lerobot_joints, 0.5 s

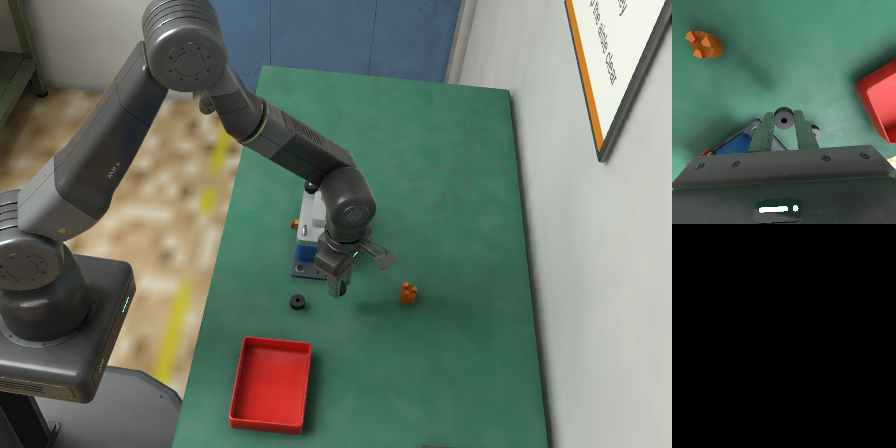R joints -23 46 87 0 46 50, 552 138 67, 0 0 -100, -46 -89 0, 26. Torso joints 513. Base. Camera 591 -696 1175, -4 66 -75, 99 14 6
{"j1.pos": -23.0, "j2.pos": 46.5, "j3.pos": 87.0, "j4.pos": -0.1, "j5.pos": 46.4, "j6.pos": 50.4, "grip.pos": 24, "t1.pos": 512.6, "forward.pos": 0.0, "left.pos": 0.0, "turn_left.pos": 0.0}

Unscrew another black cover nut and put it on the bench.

{"j1.pos": -22.3, "j2.pos": 50.9, "j3.pos": 87.6, "j4.pos": -0.1, "j5.pos": 41.4, "j6.pos": 54.2, "grip.pos": 0, "t1.pos": 512.6, "forward.pos": 0.0, "left.pos": 0.1, "turn_left.pos": 0.0}
